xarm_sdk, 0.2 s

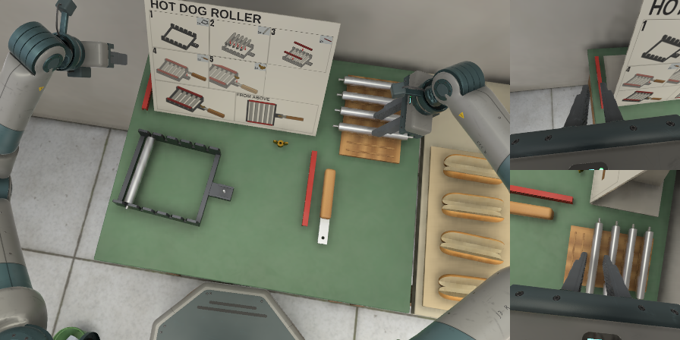R 660 -325 925, 6 31 -95, 100 -4 5, 33. L 706 300 1015, 47 -16 -87, -2 -99 17, 23. Base. Camera 208 -88 1911, 29 4 -96, 13 -99 -1
right.set_servo_cartesian([660.5, -324.8, 924.6, 177.2, -18.2, 88.6])
right.set_gripper_position(218)
left.set_servo_cartesian([705.7, 299.8, 1015.1, 169.0, -27.8, 3.9])
left.set_gripper_position(153)
base.move(0.0, 0.0, 0.0)

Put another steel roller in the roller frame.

right.set_servo_cartesian([662.6, -325.0, 888.5, 177.1, -18.3, 88.6])
left.set_servo_cartesian([706.1, 299.6, 1014.9, 168.9, -27.8, 3.9])
base.move(0.1, 0.0, 0.0)
